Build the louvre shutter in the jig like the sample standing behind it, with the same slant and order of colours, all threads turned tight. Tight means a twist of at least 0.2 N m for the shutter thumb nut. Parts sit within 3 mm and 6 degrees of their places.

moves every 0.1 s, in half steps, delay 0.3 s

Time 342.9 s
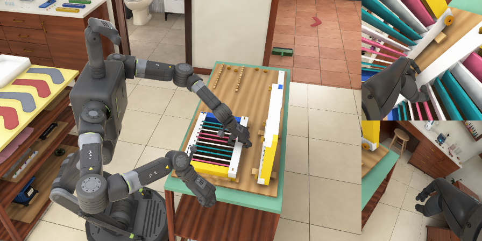C539 R521757450501600500590499457009t515529625i524551626m507555625r490543556l479541551e430704419 L567780549496598518404491528023t516480607i517428608m507455563r490457555l478458551e501714611

Lm500500506r500501504l500501504
Lm500500505l500500503
Lm500501504r500500502l500500502
L499498502499498504500r500500502
L499498504496498509500r500500502
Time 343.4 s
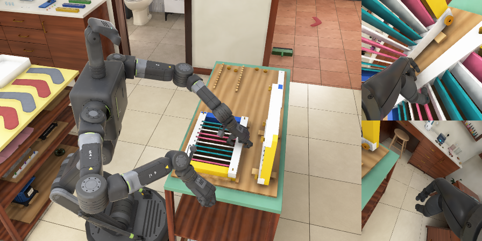C539 R521757450501600500590499457009t515529625i524551626m507555625r490543556l479541551e430704419 L567780549496598518404491528030t516484607i516422608m507456571r490459562l478460557e501714611

L499500504494498517500r500500502l501500501
L500500506493498525500r500500502
L500500504491498529500
L500500504491498529500l500501501
L496500505491498522500
